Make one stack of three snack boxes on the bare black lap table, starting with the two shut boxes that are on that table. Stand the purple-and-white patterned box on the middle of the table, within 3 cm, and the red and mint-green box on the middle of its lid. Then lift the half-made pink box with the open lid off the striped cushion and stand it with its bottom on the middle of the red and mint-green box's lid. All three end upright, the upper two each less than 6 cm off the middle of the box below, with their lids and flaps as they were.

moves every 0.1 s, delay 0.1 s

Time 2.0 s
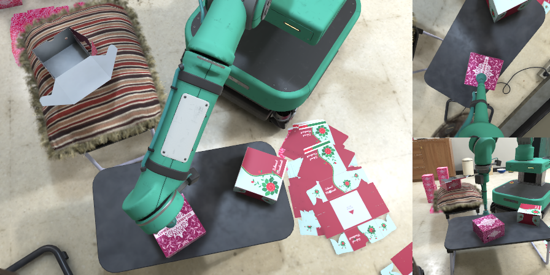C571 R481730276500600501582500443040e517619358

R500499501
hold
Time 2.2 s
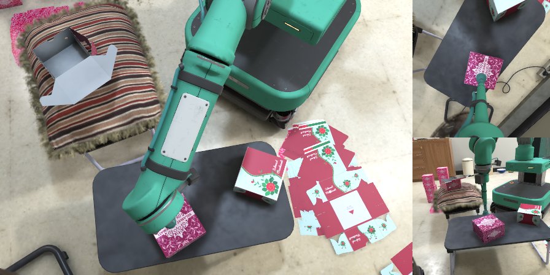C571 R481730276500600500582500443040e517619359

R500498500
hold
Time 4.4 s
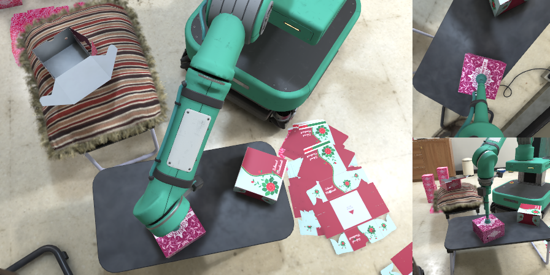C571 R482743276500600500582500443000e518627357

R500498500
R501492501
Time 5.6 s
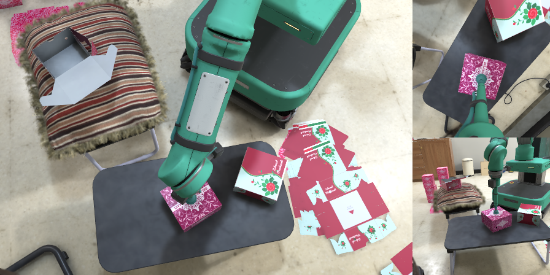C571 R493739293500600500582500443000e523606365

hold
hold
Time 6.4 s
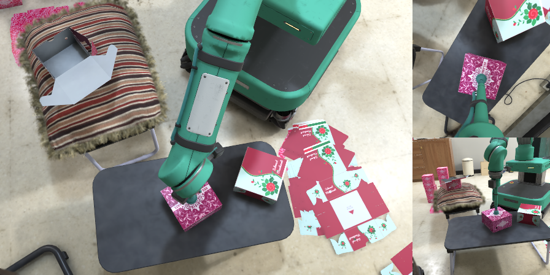C571 R493740293500600500582500443000e523607365

hold
R500501500
R500503500
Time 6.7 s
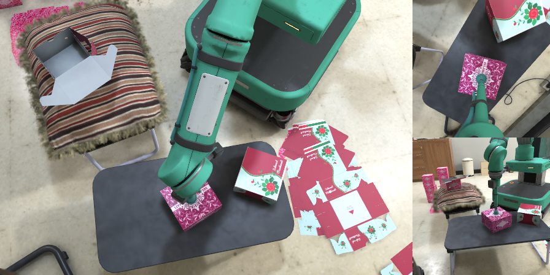C571 R493740293500600500582500443000e523607365

R500506500
R500506500
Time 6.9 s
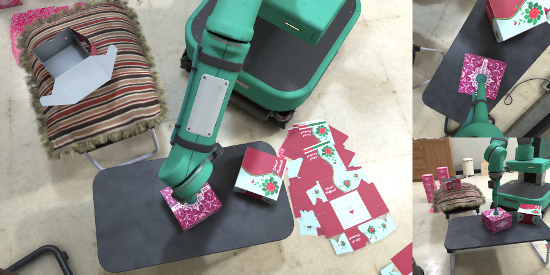C571 R493741293500600500582500443000e523607365

R500504500
R500502500
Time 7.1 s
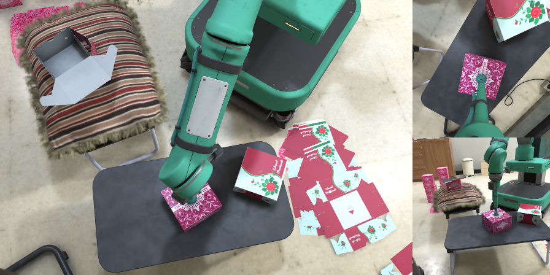C571 R493742293500600500582500443000e523608364

R500501500500500500530
hold
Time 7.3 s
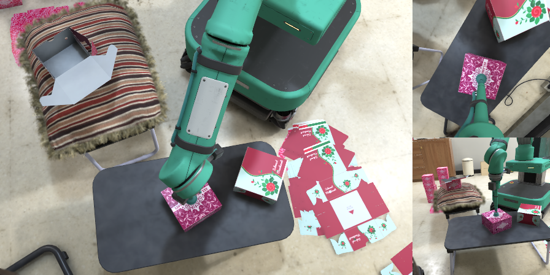C571 R493743293500600500582500443000e523609364

hold
hold
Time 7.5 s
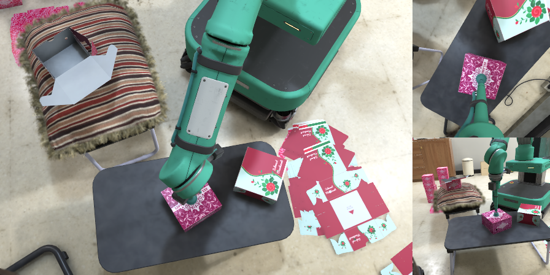C571 R493743293500600500582500443000e523609364

hold
hold
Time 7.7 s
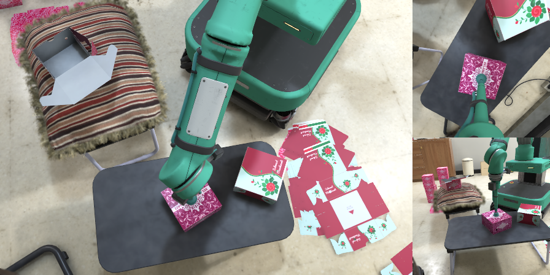C571 R493743293500600500582500443040e523609364

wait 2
R501489501
R504477502
R517470506
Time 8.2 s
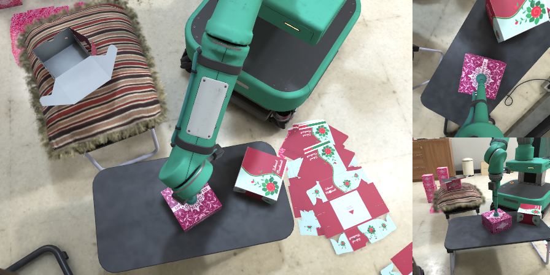C571 R494741293500600500582500443040e523607365

R532472512
R542480517
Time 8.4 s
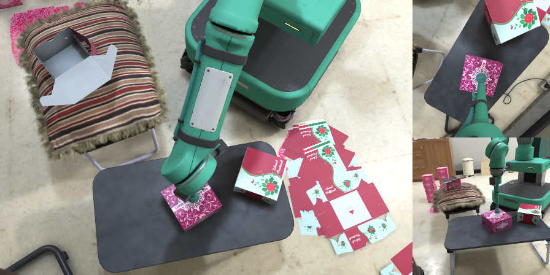C571 R497735294500600500582500443040e525602367

R548491520
R551497520
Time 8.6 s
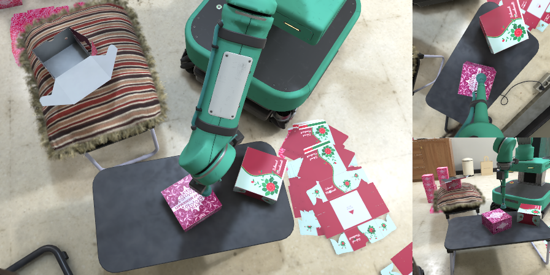C571 R506731298500600499582500443040e531595370

R551499520
R549500520
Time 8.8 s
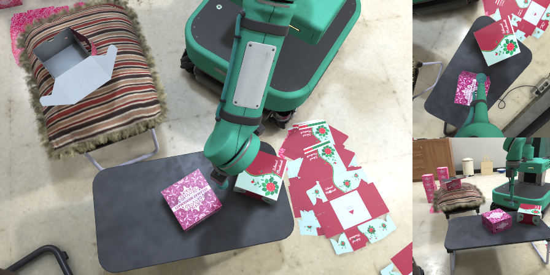C571 R514730301499600499582500443040e537590373

R546501519
R538500515
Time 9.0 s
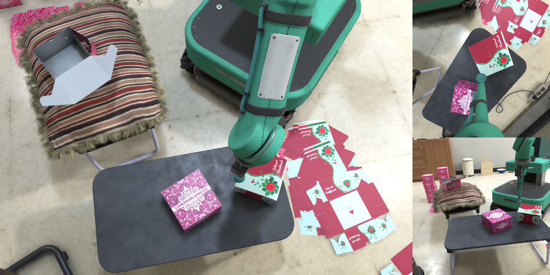C571 R528731307499600500582500443040e542587375

R527500511
R514500506
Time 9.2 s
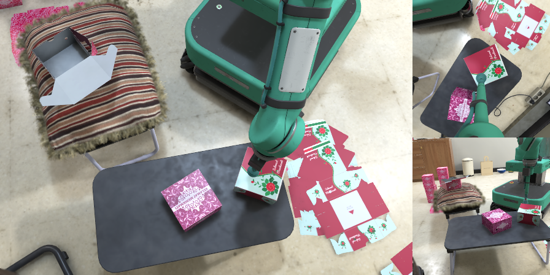C571 R537731310499600500582500443040e547585377

R504499502
hold
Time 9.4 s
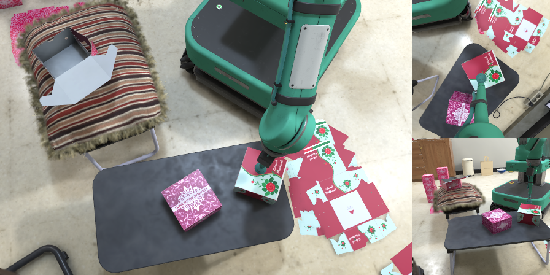C571 R540731312499600500582500443040e548585378

hold
hold
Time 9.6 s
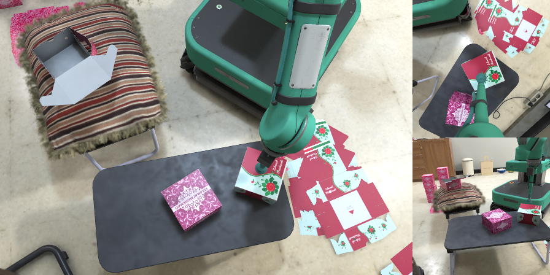C571 R540731312500600500582500443040e548585378

R500499500
hold
R500498500
hold
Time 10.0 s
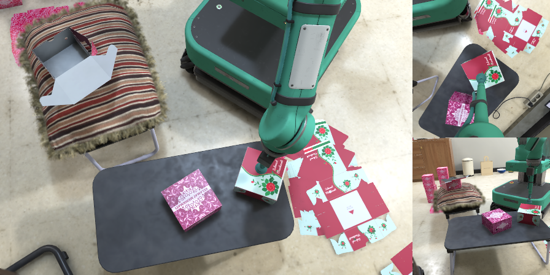C571 R541731312500600500582500443040e548585378

hold
hold
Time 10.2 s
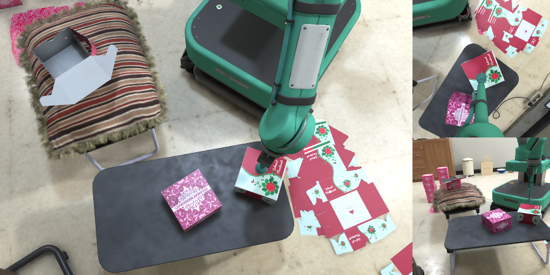C571 R541731312500600500582500443040e548585378

R503508499
R505516498
R504521499
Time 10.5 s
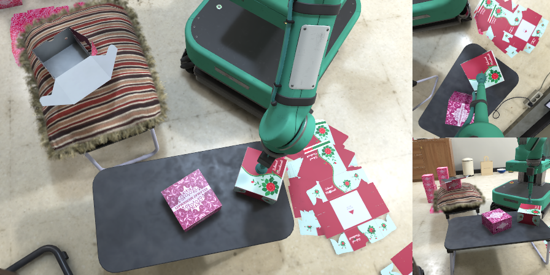C571 R541732311500600500582500443040e548586377

R503521499
R502518500
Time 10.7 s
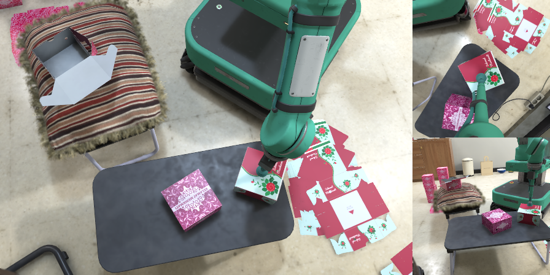C571 R542737311500600500582500443040e549589375

R501512500
R500505500
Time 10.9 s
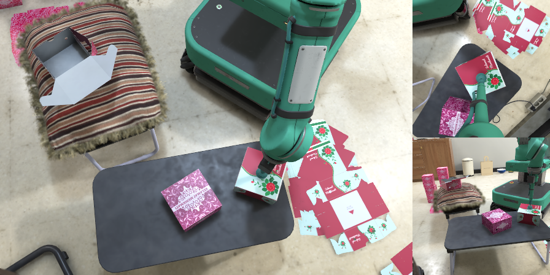C571 R542741311500600501582500443040e549592373

hold
hold
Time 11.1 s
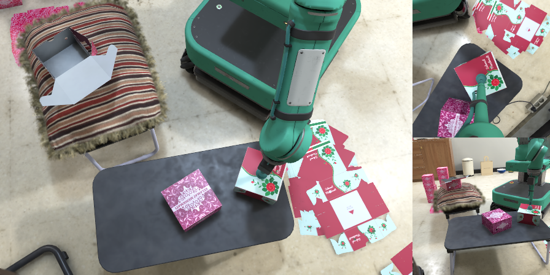C571 R542743311500600500582500443040e549592372

R500500501500500500460
hold
hold
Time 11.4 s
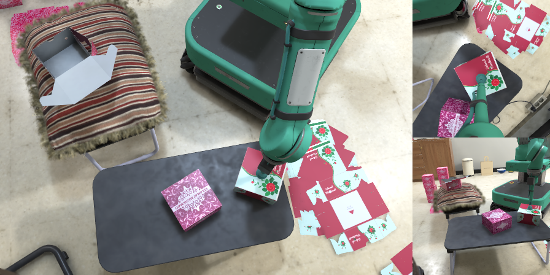C571 R542743311500600500582500443040e549592372

hold
hold
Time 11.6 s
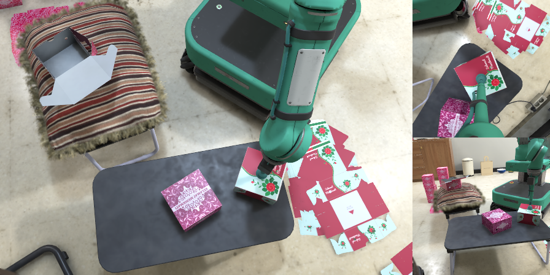C571 R542743311500600500582500443040e549592372

hold
hold
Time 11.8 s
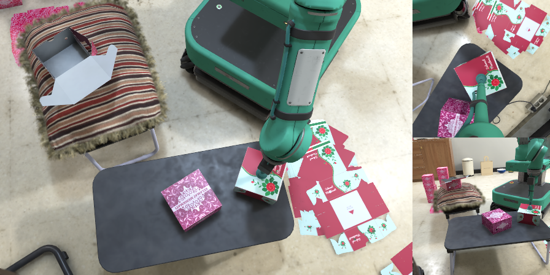C571 R542743311500600500582500443000e549592372

hold
R500495499
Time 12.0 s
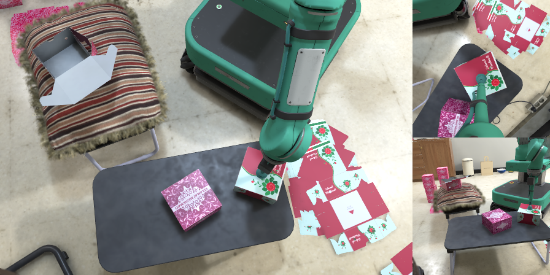C571 R542743311500600500582500443000e549593372

R500487499
R500477500500501500500
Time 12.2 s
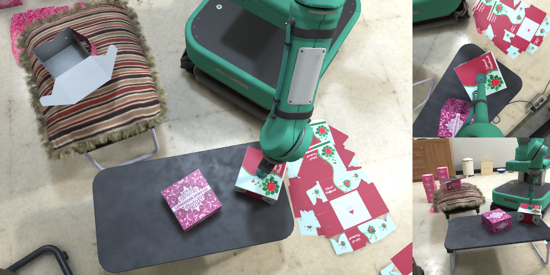C571 R542742311500600500582500443000e549592372

R500467500500504500500
R497461499501507500500
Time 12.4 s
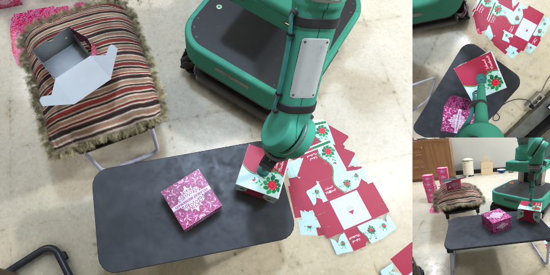C571 R543736311500600499582500442000e549589374

R493459497501510500500
R483465494501513500500
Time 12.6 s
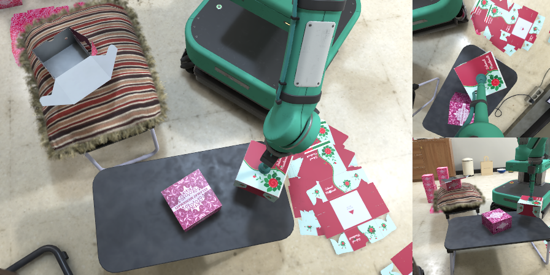C571 R542727311500600500578500437000e549584378

R471476490501515500500
R463487486501516500500
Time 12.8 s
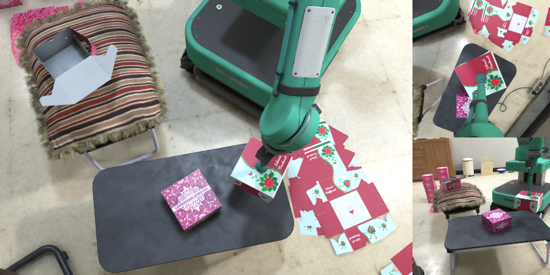C571 R537720309500600500571500429000e548580381

R459495485500517500500
R458499485499517500500
